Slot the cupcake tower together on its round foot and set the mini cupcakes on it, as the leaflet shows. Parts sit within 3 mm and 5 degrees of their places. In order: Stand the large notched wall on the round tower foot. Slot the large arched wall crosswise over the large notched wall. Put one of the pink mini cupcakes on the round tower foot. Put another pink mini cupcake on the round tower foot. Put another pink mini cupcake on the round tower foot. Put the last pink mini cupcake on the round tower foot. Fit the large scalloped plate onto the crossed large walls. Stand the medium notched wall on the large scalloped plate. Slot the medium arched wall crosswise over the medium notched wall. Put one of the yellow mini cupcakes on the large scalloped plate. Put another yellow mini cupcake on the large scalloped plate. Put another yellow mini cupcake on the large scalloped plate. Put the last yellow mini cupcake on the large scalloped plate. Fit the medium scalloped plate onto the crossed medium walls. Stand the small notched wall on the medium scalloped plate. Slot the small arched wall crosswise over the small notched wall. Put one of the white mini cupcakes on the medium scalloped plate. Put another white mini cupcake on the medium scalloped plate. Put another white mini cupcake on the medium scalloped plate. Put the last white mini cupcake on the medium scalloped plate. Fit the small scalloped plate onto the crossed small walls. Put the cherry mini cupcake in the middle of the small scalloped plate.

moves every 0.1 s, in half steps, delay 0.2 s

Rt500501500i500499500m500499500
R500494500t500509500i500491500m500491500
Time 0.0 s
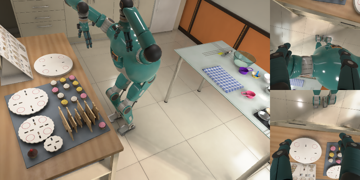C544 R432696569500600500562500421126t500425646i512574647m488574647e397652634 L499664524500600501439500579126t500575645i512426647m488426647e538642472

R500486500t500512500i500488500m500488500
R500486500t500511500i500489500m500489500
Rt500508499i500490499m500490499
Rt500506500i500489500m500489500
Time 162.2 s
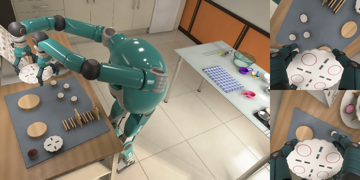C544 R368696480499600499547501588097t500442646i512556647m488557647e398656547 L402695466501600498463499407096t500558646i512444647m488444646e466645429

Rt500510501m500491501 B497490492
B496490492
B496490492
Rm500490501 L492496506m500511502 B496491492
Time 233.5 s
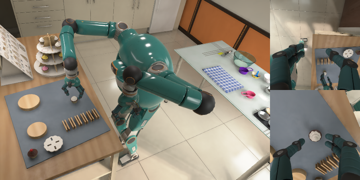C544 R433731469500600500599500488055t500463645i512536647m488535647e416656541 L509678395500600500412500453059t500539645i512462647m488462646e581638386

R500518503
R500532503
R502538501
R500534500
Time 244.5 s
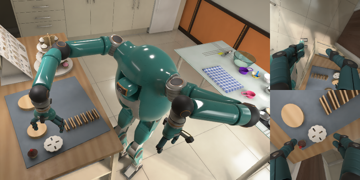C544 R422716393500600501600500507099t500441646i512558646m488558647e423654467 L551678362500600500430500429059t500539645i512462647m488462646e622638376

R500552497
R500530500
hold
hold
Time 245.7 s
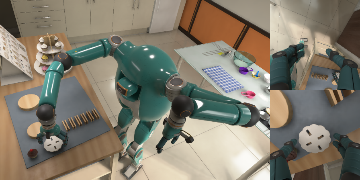C544 R425738390500600500600500507099t500441646i512558646m488558647e425665464 L551678362500600500430500429059t500539645i512462647m488462646e622638376

Rt500509500i500491500m500492500
R500500500t500512500i500488500m500488500
Rt500504500i500499500m500499500
Rt500502500i500499500m500499500
Rt500505500i500496500m500497500
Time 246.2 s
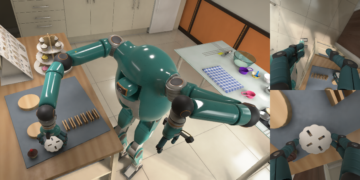C544 R425738390500600500600500507086t500448646i512551646m488551647e425666464 L551678362500600500430500429059t500539645i512462647m488462646e622638376

Rt500508500i500493500m500494500
Rt500508500m500494500
Rt500509500i500492500m500492500
Rt500509500
hold
Rt500510500
R500484500
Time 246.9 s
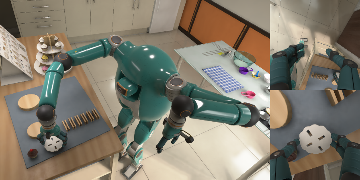C544 R425738390500600500600500507083t500449646i512550646m488550646e425666464 L551678362500600500430500429059t500539645i512462647m488462646e622638376

R500458500
R500426500
R500404500
R499392504
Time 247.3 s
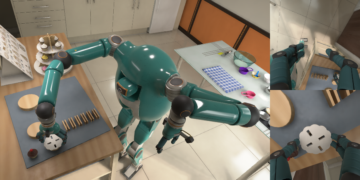C544 R425732390500600500600500507083t500450646i512550646m488550646e424664464 L551678362500600500430500429059t500539645i512462647m488462646e622638376

R494390511
R480404530501498498500
R463428557501496498500
R448450579500496500500
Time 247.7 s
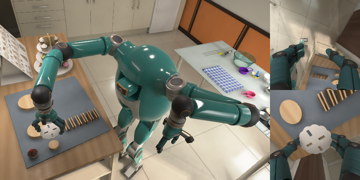C544 R424712391499600500600501507083t500450646i512550646m488550646e424652466 L551678362500600500430500429059t500539645i512462647m488462646e622638376

R442466589500496500500
R439474592501496498500
R439478592501496498500
R439478592500496500500
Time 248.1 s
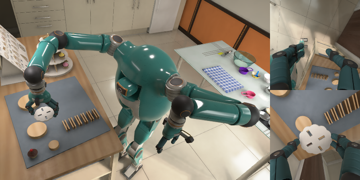C544 R412700409500600500599500511083t500450646i512550646m488550646e416645481 L551678363500600500430500429059t500539645i512462647m488462646e622638376

R439476592500494500500e483484587
R439476592
R440476591503496500500
R439478592503494500500
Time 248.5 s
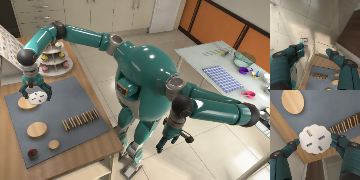C544 R399694428500600499599500514083t500450646i512550646m488550646e410643501 L551678362500600500430500429059t500539645i512462647m488462646e622638376

R439476592500494500500
R439476592500496500500
R440476591500496500500
R439476592502496501500
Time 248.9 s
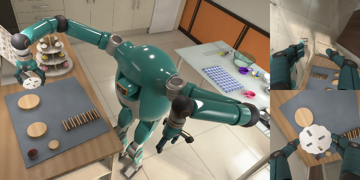C544 R386689448500600500598500518083t500450646i512550646m488550646e409642517 L551678362500600500430500429059t500539645i512462647m488462646e622638376

R439478592502496501500
R439478592500496500500
R440476591500496500500
R439476592502496501500
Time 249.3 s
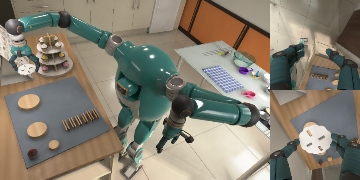C544 R373684468500600500598500521083t500450646i512550646m488550646e411641530 L551678362500600500430500429059t500539645i512462647m488462646e622638376

R439476592502494501500
R444478586
R452480574500496500500
R467488553
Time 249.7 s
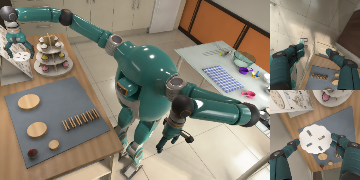C544 R360679488500600500597500525083t500450646i512550646m488550646e413641537 L551678362500600500430500429059t500539645i512462647m488462646e622638376

R485494524
hold
R498500499502500501500
Re503492500
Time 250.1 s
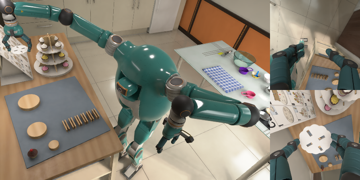C544 R354677497501600499597500526083t500450646i512550646m488550646e413641538 L551678363500600500430500429059t500539645i512462647m488462646e622638376

R500500500
hold
hold
B499500495
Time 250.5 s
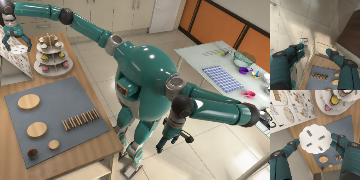C544 R354677497500600500597500526083t500450646i512550646m488550646e413640538 L551678362500600500430500429059t500539645i512462647m488462646e622638376

B496501483
B492502465
B488503449
B485503439
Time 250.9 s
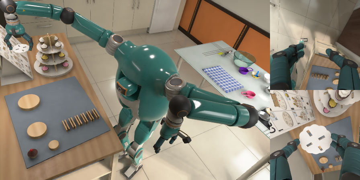C544 R355677503500600500597500523083t500450646i512550646m488550646e415640541 L547678362500600500427500431059t500539645i512462647m488462646e620638374

B484504436
B485504439
B488503448
B492502463
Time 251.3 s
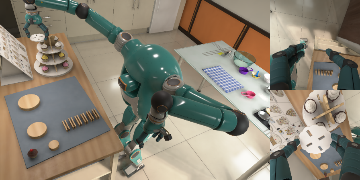C544 R368677539500600500600500505083t500450646i512550646m488550646e432640563 L532678366500600500416500445059t500539645i512462647m488462646e606638365

B496501481
hold
hold
hold
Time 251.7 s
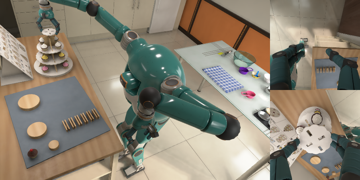C544 R377677556500600500600500496083t500450646i512550646m488550646e446640577 L524678368500600500411500454059t500539645i512462647m488462646e596638359

hold
hold
R500510497
R498518493
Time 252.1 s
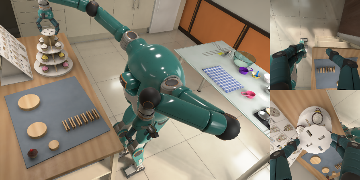C544 R377677555500600500600500496083t500450646i512550646m488550646e446640576 L524678368500600500412500453059t500539645i512462647m488462646e596638359

hold
hold
hold
R497506500502498501500
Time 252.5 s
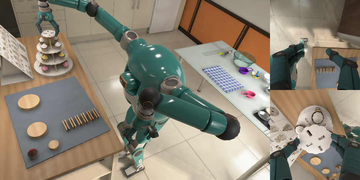C544 R377679555500600500600500496083t500450646i512550646m488550646e446640577 L524678368500600500412500453059t500539645i512462647m488462646e596638359

R496512499
R497514497502498501500
R497512497
R498510499
R500510500
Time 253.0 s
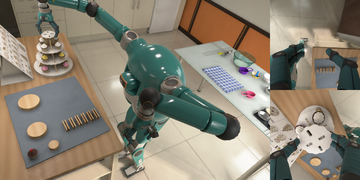C544 R376681554499600501600501497083t500450646i512550646m488550646e446641577 L524678368500600500412500453059t500539645i512462647m488462646e596638359

R500506500
hold
hold
hold
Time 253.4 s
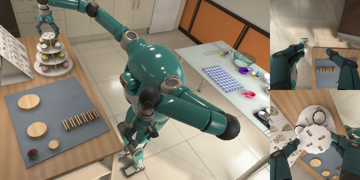C544 R376683554499600501600501497083t500450646i512550646m488550646e446641577 L524678368500600500412500453059t500539645i512462647m488462646e596638359

R500502500
R498506499502500501500t500507500i500494500m500495500
Rt500502500i500498500m500498500
R500502500t500499500i500501500m500501500
Rt500498500i500502500m500502500
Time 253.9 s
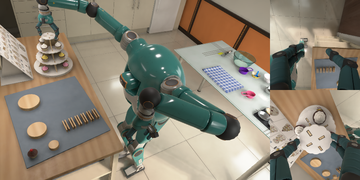C544 R376684554499600502600501497083t500450646i512550646m488550646e446642577 L524678368500600500412500453059t500539645i512462647m488462646e596638359

Rt500497500i500504500m500503500
Rt500496500i500504500m500504500
Rt500494500i500506500m500506500
Rt500495500
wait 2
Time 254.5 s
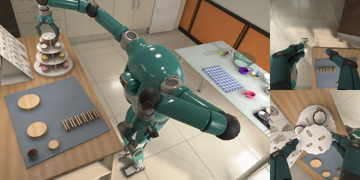C544 R376684554499600502600501497094t500444646i512555646m488555646e446642578 L524678368500600500412500453059t500539645i512462647m488462646e596638359

hold
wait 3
R500476500t500511500i500491500m500491500
R500452500t500514500i500487500m500488500
R501446498i500487500m500488500
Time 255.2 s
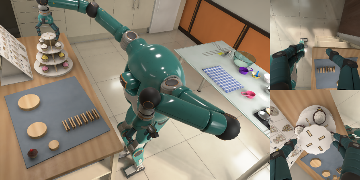C544 R376684554499600502600501497099t500441646i512558646m488558646e446642578 L524678368500600500412500453059t500539645i512462647m488462646e596638359

R501456498i500487500m500488500
R500472500i500489500m500489500
Rt500503500i500495500m500495500
Rt500506500i500496500m500495500
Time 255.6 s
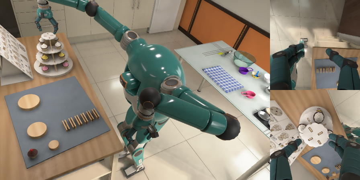C544 R376674554499600502600502497072t500454646i512543646m488544646e445639575 L524678368500600500412500453059t500539645i512462647m488462646e596638359

Rt500503500i500500501m500499500
Ri500495500m500495500
Rt500504500i500499500m500498500
Rt500503500i500498500 B501501505
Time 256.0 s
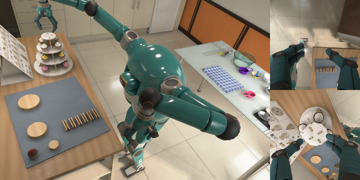C544 R376673554499600502600501497062t500459646i512537647m488537646e445638574 L524678368500600500412500453059t500539645i512462647m488462646e596638359

Rt500501500i500501500 B502502515
Rt500502500 B503504529
B505506542
B507509554
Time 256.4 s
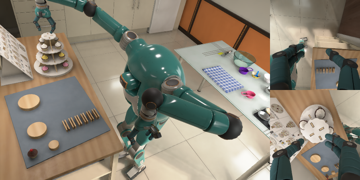C544 R374673549499600502600501500057t500461646i512535647m488536647e443638572 L527678367500600500413500451059t500539645i512462647m488462646e598638360

B508510562
B508511569
B508512574
B508512576
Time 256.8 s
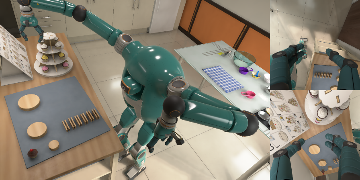C544 R365673514498600501599501517056t500463646i512536647m488536647e430638551 L546678361500600500422500437059t500539645i512462647m488462646e616638365

B508512575
B508511572
B508510565
B507508556
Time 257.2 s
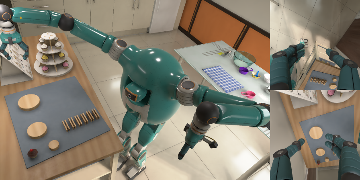C544 R363673467498600501592501538056t500463646i512536647m488536647e418638517 L574678358500600500438500421059t500539645i512462647m488462646e640638377

B505507546
B503505534
B502503520
hold
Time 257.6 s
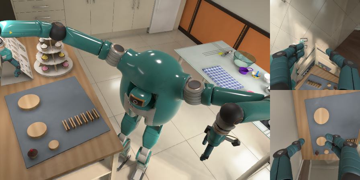C544 R367673434498600501585501553056t500463646i512536647m488536647e414638490 L593678359500600500452500412059t500539645i512462647m488462646e657638391

hold
hold
hold
hold
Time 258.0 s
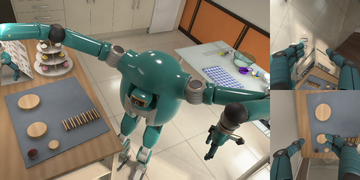C544 R368673429498600501584501554056t500463646i512536647m488536647e414638485 L596678360500600500454500411059t500539645i512462647m488462646e660638394

hold
hold
R514512477
R532524452
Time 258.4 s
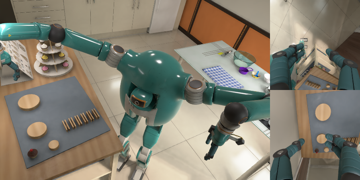C544 R368673429498600501584501554056t500463646i512536647m488536647e413638485 L596678360500600500454500411059t500539645i512462647m488462646e660638394

R546534429
R551540420
R555544415498502499500
R555542415
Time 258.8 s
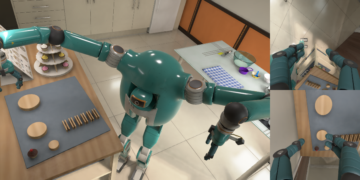C544 R375678418498600501584501554056t500463646i512536647m488536647e413640481 L596678360500600500454500411059t500539645i512462647m488462646e660638394

R555542415
R555542415500500497500
R555542415
R555544415498502499500
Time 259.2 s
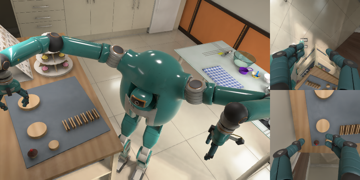C544 R387688400498600501584501554056t500463646i512536647m488536647e414643471 L596678360500600500454500411059t500539645i512462647m488462646e660638394

R554548420
R550552424
R537562443
R523570462
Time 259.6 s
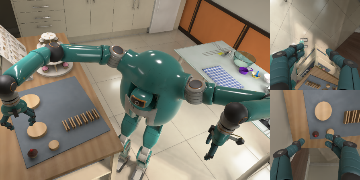C544 R399698383500600500585500553056t500463646i512536647m488536647e417647456 L596678360500600500454500411059t500539645i512462647m488462646e660638394

R511576481
R504578493498500499500e498528496
R501580498
R500578500
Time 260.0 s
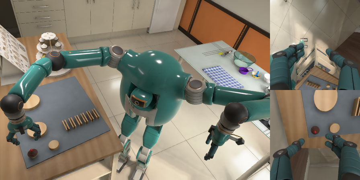C544 R403713375500600500585500553056t500463646i512536647m488536647e420654449 L596678360500600500454500411059t500539645i512462647m488462646e660638394

R500572500
R500556500
R500532500
hold
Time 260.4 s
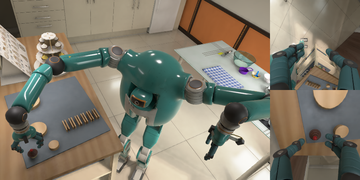C544 R403729375500600500585500553056t500463646i512536647m488536647e419661448 L596678360500600500454500411059t500539645i512462647m488462646e660638394

hold
hold
R498516499
R498532499
R498538499
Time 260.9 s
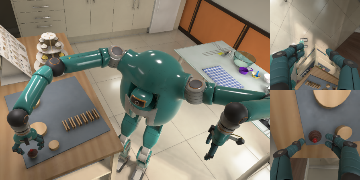C544 R404731375500600500585500553056t500463646i512536647m488536647e419663448 L596678360500600500454500411059t500539645i512462647m488462646e660638394

R497532500
R500520500
hold
hold
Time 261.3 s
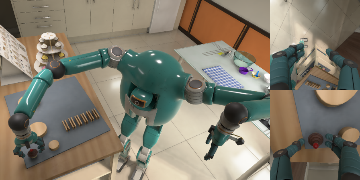C544 R403738375500600500585500553056t500463646i512536647m488536647e420667447 L596678360500600500454500411059t500539645i512462647m488462646e660638394

Rt500505500i500496500m500496500
Rt500512500i500488500m500488500
Rt500512500i500488500m500488500
Rt500503499i500498500m500498500
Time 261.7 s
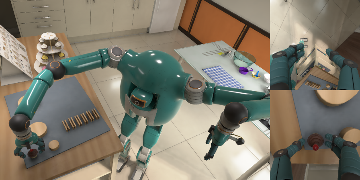C544 R403739375500600500585500553052t500465646i512534647m488534647e420667447 L596678360500600500454500411059t500539645i512462647m488462646e660638394

Rt500502499i500499500m500498500
Rt500505498i500498499m500497499
Rt500504499m500496499
Rm500496499
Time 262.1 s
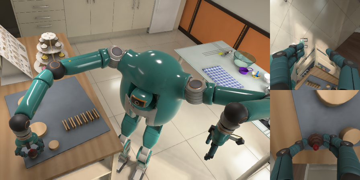C544 R403739375500600500585500553039t500471645i512528647m488528647e420667447 L596678360500600500454500411059t500539645i512462647m488462646e660638394

Rt500503500
hold
hold
R500472500
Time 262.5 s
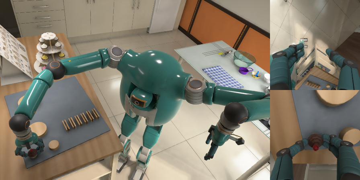C544 R403739375500600500585500553038t500472645i512527646m488527647e420667447 L596678360500600500454500411059t500539645i512462647m488462646e660638394

R500442500
R500414500
R500400503
R500390500
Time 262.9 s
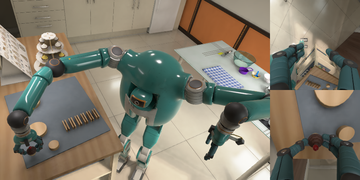C544 R403731375500600500585500553037t500473646i512527646m488527646e419664448 L596678360500600500454500411059t500539645i512462647m488462646e660638394

R497392503
R490398515
R479404535
R464422559
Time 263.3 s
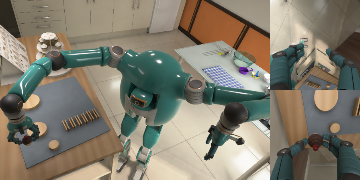C544 R403708376500600500585500553037t500473646i512527646m488527646e420654449 L596678360500600500454500411059t500539645i512462647m488462646e660638394

R453442575
R448454582501498498500
R445456585
R445458585
